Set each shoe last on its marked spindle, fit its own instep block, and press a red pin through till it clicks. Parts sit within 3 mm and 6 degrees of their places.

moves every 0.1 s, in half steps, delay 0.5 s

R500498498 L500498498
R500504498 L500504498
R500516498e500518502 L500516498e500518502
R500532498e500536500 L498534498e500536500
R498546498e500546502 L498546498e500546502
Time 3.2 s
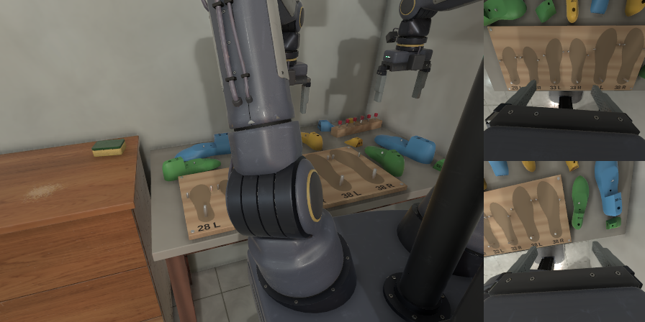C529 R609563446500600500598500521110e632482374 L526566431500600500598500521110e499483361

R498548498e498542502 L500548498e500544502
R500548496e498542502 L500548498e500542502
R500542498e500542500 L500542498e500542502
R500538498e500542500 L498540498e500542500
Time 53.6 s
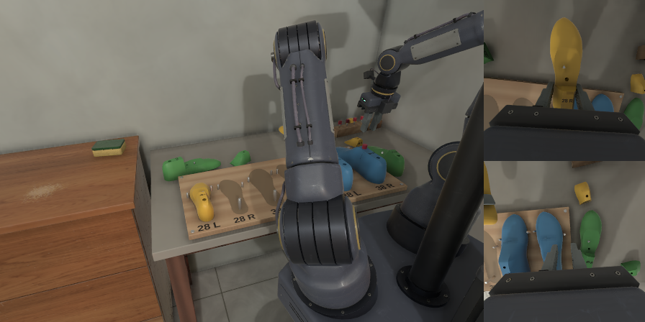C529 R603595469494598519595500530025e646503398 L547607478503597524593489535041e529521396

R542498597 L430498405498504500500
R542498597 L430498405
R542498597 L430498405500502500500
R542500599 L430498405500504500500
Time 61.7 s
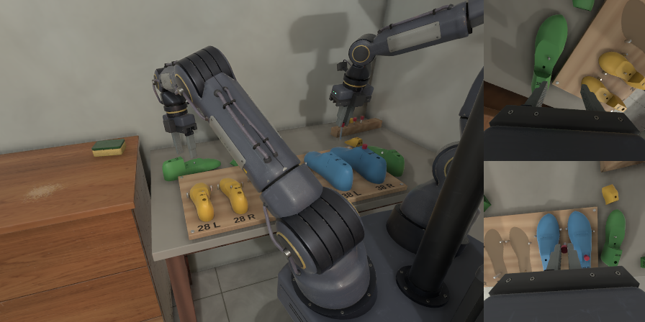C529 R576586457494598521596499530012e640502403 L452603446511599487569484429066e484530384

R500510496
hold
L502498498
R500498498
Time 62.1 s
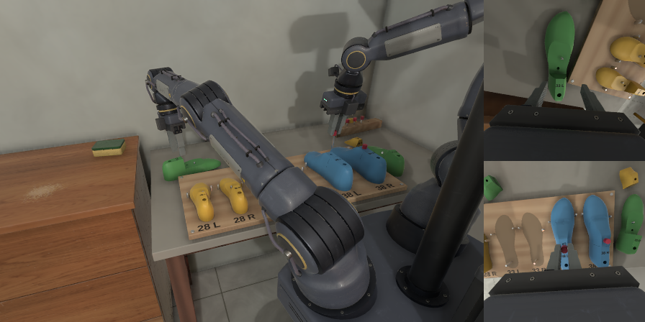C529 R567587443494598520596499530012e638502402 L445605453512598483554479418066e481548396

hold
hold
hold
R502500500
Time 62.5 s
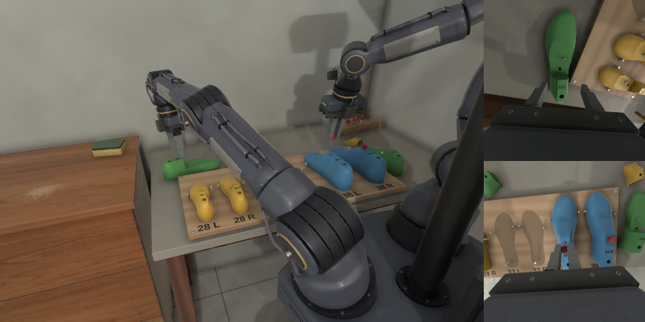C529 R566589443494598520596500530012e637501403 L445607453512598482553479418066e481551397

R504500500
R504500500 L502498498
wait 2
R502502498 L502510498
R502506498 L502524496
R502508498 L502538496
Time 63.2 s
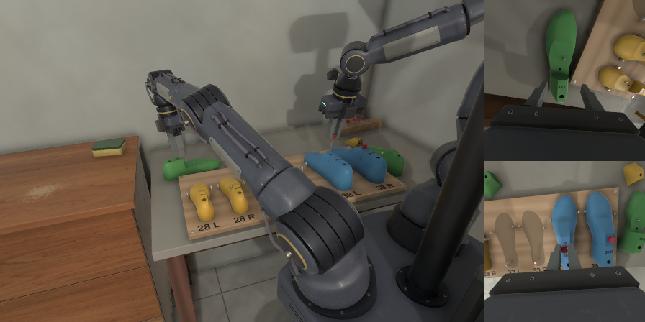C529 R566589443494598520596500530012e637501403 L445607453512598482553479418066e481551397

R500508498 L502546498
R502508498 L502550498
R502508498 L500544498
L500534498
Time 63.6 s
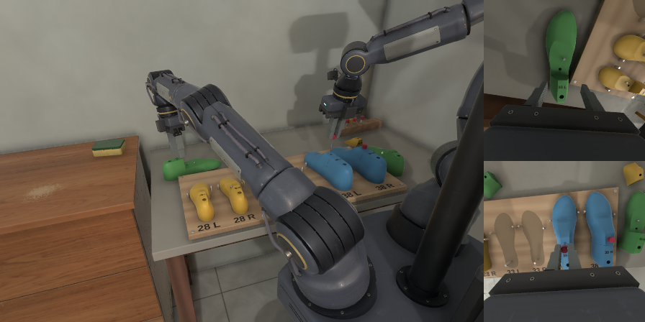C529 R566589443494598520596500530012e637501403 L445608453512598482553479418066e481551397

L502522498
hold
hold
hold
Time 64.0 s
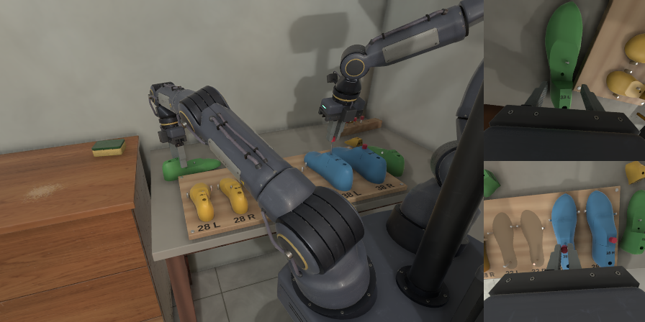C529 R566591443494598520596500529012e636501403 L445617453512598482553479418066e480552397

R502510498 L502498498500500502460
R502522498 L502500498500500502460
R502528498 L500498500500500500460
R500528498 L500498500
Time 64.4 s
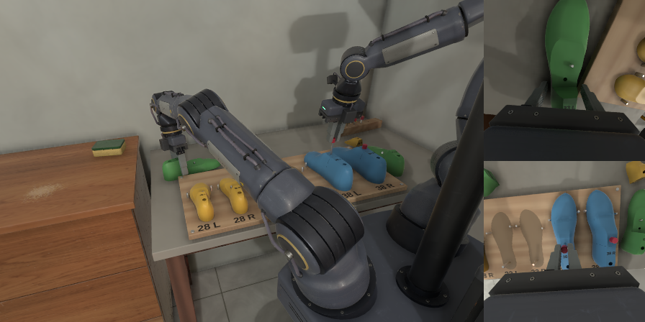C529 R566592443494598520596500529012e636501404 L445623453512598482553479418066e479553397

R500532498
R502534498 L502498498500500500460
R502538498 L502498498502500500490
R502534498 L502498498500500500490
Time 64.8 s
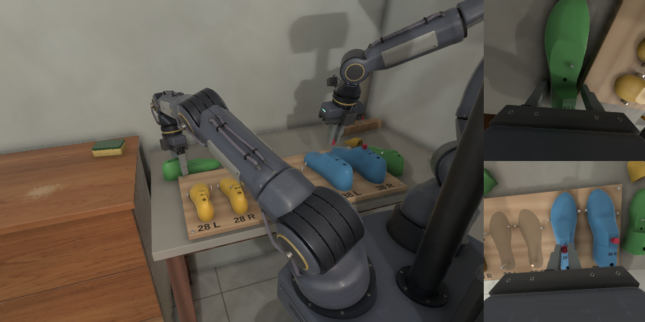C529 R567594443494598520596500530012e635501404 L445623453511598482553479418066e479553397

R502528498 L502498498500500500490
R502522498
R502524498
hold
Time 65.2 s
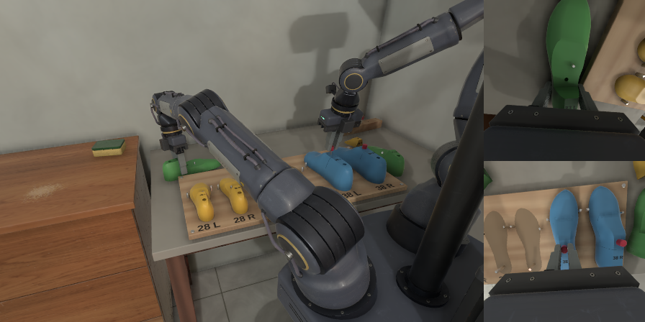C529 R566600443494598521596500530012e632501406 L445623453511598482553479418050e479553397

hold
hold
hold
L500498500
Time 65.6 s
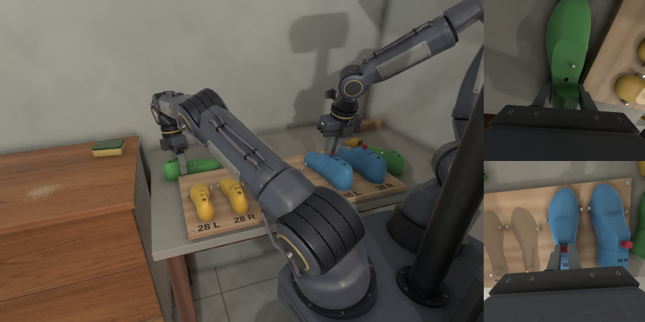C529 R566603443494598521596499529013e630501407 L445623453511598483553479418050e479553397

L500498502
hold
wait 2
R502510498
R502502496498498500512
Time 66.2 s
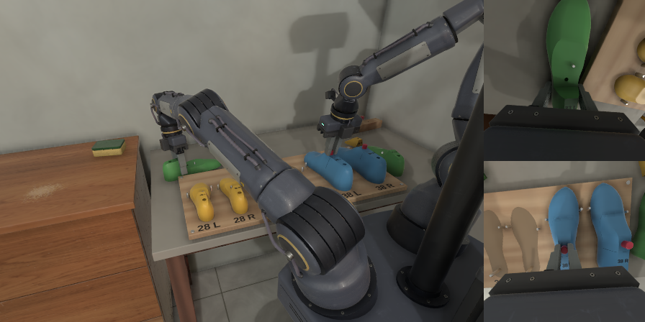C529 R566603443494598521596500530013e630502407 L445623453511598482553479418050e479553397

R502500496
R502500496498500500500
hold
hold
hold
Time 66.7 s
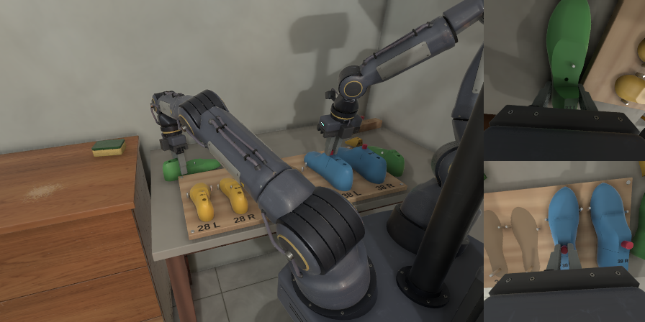C529 R566603443494598521596500530013e630502407 L445623453511598482553479418050e479554397

R500498500 L500496498
R500492500 L500488498
R502484498 L502476498
R502472498 L506452496500498500500
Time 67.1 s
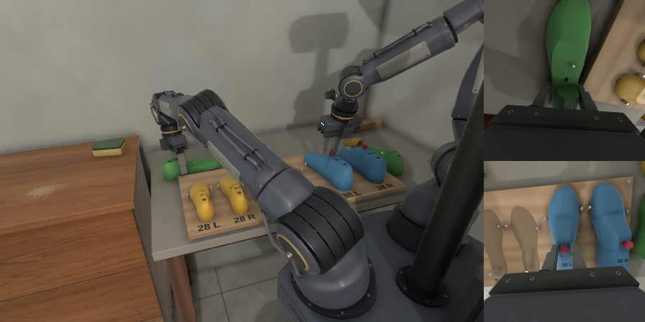C529 R566603443494598520595500530025e630502407 L445623453511598482553479418050e479553397

R502464498 L512432495500496500500
R508468500 L529422486502486498500
R520480503498502500500 L554426473500474498500
R540490508496506500500 L581438461500462500500
R559496516494508500540 L601458452500452500500
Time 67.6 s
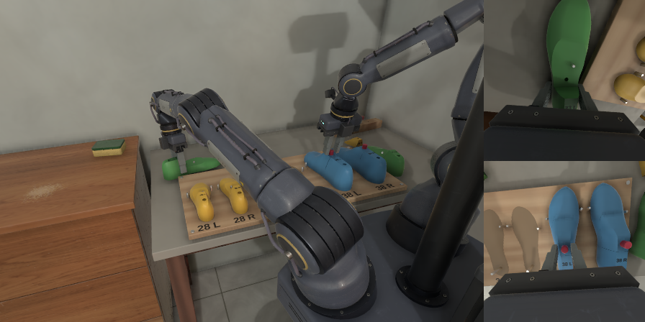C529 R566602443494598520595500530025e631502406 L445621453511598483553479418050e479552397

R579500519492510500500 L610478447500446498500
R595502524490512499500 L614490443500444498500
R601500526490512497500 L614496445500444498500
R603500526490512497500 L612498445500444498500
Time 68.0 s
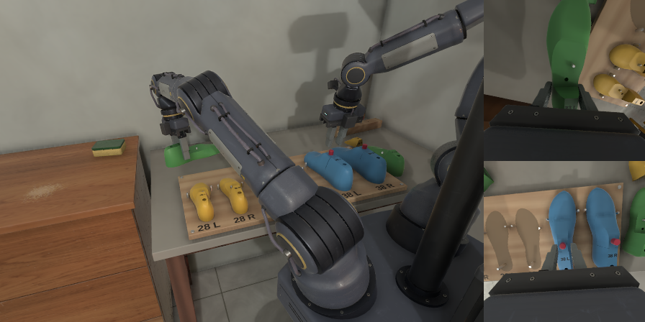C529 R568595443494598519596500529025e636502404 L451606450513598484562479424050e482540391

R605502527490514497500 L614498445500442498500
R603508524490514497500 L612496445500444498500
R595522524490512497500 L606498446500446498500
R587534521492510496500 L601504450500448498500
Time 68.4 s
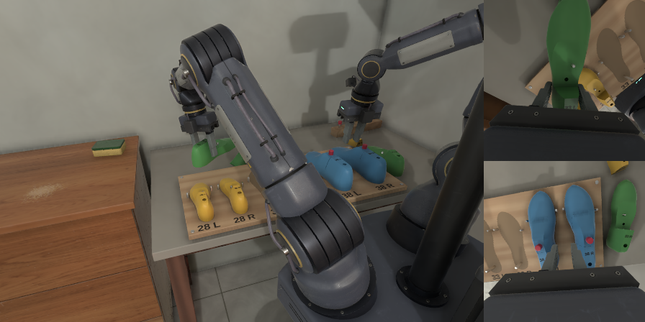C529 R584595448495599514597501522025e645503399 L474601439517598491587480454050e490519375

R567544516494508496500 L583518457500458498500
R545544511496506498500 L560530468500470498500
R526536508 L535532480500480498500
R510520503 L514522493
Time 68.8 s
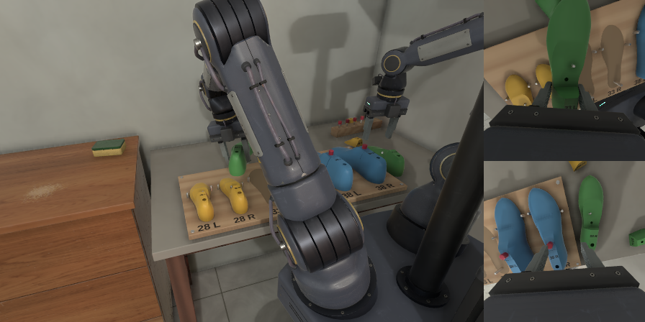C529 R607596454498600506599502512065e650504393 L499601427520598499598480494049e499507360

R502508498 L504510496502498500500
hold
hold
hold
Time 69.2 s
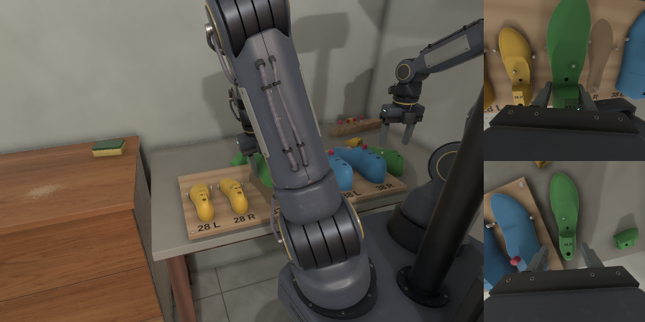C529 R622605457500600500600500506065e647503397 L517606418520598506594479526049e504503351

hold
hold
R500512498498502500500 L498500498
R498526498 L496502498500500502500
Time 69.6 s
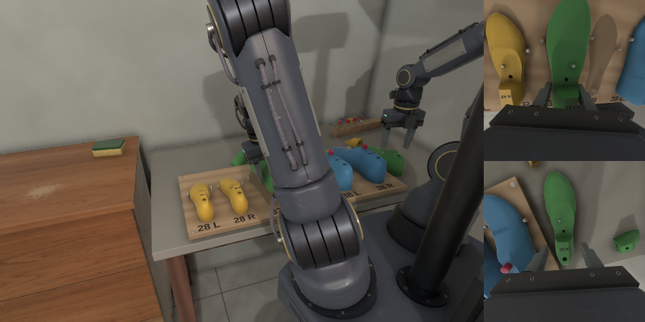C529 R623608458500600501600500506065e646503399 L519609417520598507593479530049e505503352

R498540498500500500500 L496504498
R500546498 L500506498
R500548498 L500508498
R500546498 L500506498
R500534498
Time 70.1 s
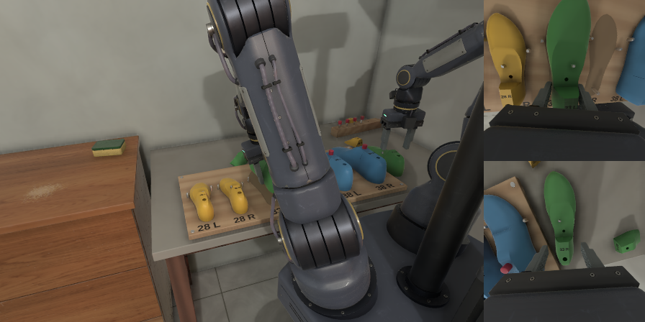C529 R623609458500600500600500505065e645503400 L519609417520598507593479529049e504504352

R500522498
hold
R500502498
hold
